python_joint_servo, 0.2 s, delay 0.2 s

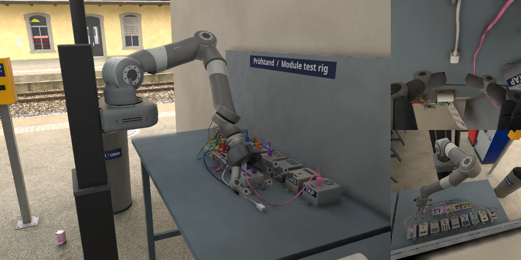R joints -20 74 -55 129 -31 -30 42, 408 -367 57, 13 -58 -80, 99 11 8, 30, tips 0 -28 158, 30 124 157, 0 26 160, -30 125 157. Torso joints 909. Base. Camera -128 -1163 554, 36 89 -28, 93 -38 -3
arm.servo_j([-0.355, 1.287, -0.960, 2.257, -0.537, -0.531, 0.731])
arm.gripper.move(0.030)
arm.move_thumb(0.000, -0.028, 0.158)
arm.move_index(0.030, 0.124, 0.157)
arm.move_middle(0.000, 0.026, 0.160)
arm.move_ring(-0.030, 0.125, 0.157)
torso.move(0.909)
base.move(0.000, 0.000, 0.000)

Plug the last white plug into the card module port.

arm.servo_j([-0.314, 1.349, -0.917, 2.199, -0.488, -0.532, 0.735])
arm.gripper.move(0.024)
arm.move_thumb(0.000, -0.026, 0.157)
arm.move_index(0.030, 0.124, 0.158)
arm.move_middle(0.000, 0.022, 0.159)
arm.move_ring(-0.030, 0.124, 0.158)
